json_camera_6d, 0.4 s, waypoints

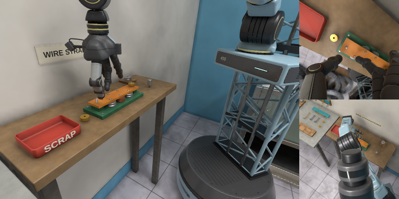R -157 -38 553, -4 88 47, 7 -46 88, 39, tips 0 -32 175, 30 118 163, 0 30 178, -30 120 161. Camera 307, 4 -90 -43
{"arm": {"position": [-0.157, -0.038, 0.553], "rotation": [-0.997, -0.068, 0.040, 0.067, -0.462, 0.884], "gripper": 0.039, "thumb": [0.000, -0.032, 0.175], "index": [0.030, 0.118, 0.163], "middle": [0.000, 0.030, 0.178], "ring": [-0.030, 0.120, 0.161]}}

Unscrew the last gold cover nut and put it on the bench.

{"arm": {"position": [-0.107, -0.078, 0.619], "rotation": [-0.583, -0.372, 0.722, 0.812, -0.262, 0.521], "gripper": 0.039, "thumb": [0.000, -0.033, 0.175], "index": [0.030, 0.125, 0.156], "middle": [0.000, 0.030, 0.177], "ring": [-0.030, 0.125, 0.157]}}
